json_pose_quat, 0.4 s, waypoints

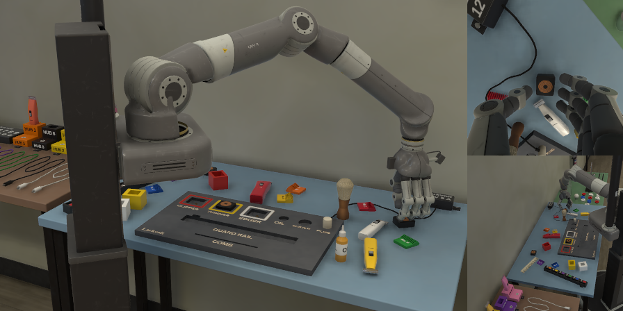R 747 45 54, 0 0 -100, -9 -100 0, 49, tips 0 -37 175, 30 35 178, 0 35 178, -30 35 178. Base. Camera -130 -1240 732, 26 90 -33, 96 -28 0
{"arm": {"position": [0.747, 0.045, 0.054], "rotation": [0.000, 0.999, -0.044, 0.000], "gripper": 0.049, "thumb": [0.000, -0.037, 0.175], "index": [0.030, 0.035, 0.178], "middle": [0.000, 0.035, 0.178], "ring": [-0.030, 0.035, 0.178]}, "base": [0.000, 0.000, 0.000]}

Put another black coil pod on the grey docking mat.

{"arm": {"position": [0.745, 0.045, 0.029], "rotation": [0.000, 0.999, -0.043, 0.001], "gripper": 0.051, "thumb": [0.000, -0.038, 0.176], "index": [0.030, 0.036, 0.178], "middle": [0.000, 0.036, 0.178], "ring": [-0.030, 0.036, 0.178]}}
